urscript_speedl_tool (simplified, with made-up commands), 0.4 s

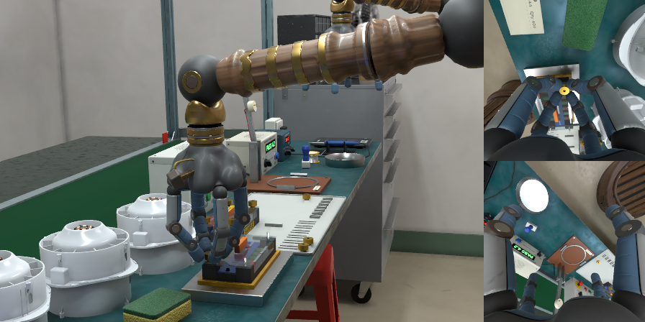R 295 151 1984, 0 100 0, -32 0 -95, 195, tips 0 -110 179, 109 0 179, 0 109 179, -109 0 179. L -62 348 1057, 0 100 0, -92 0 -38, 20, tips 0 20 179, 20 1 178, 1 -20 179, -19 -1 180. Base. Camera 426, -1 18 98, 100 3 0

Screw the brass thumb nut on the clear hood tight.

right: speedl(in_tool([0.000, 0.000, 0.000, 0.00, 0.00, 0.00]), a=5)
right: rq_move(0)
right: set_thumb([0.000, 0.000, 0.000])
right: set_index([0.000, 0.000, 0.000])
right: set_middle([0.000, 0.000, 0.000])
right: set_ring([0.000, 0.000, 0.000])
left: speedl(in_tool([0.001, -0.001, 0.000, 0.00, 0.00, -1.83]), a=5)
left: rq_move(216)
left: set_thumb([0.000, 0.010, 0.002])
left: set_index([0.009, 0.000, 0.001])
left: set_middle([-0.002, -0.010, 0.001])
left: set_ring([-0.014, 0.002, -0.001])
set_base([0.000, 0.000, 0.000])
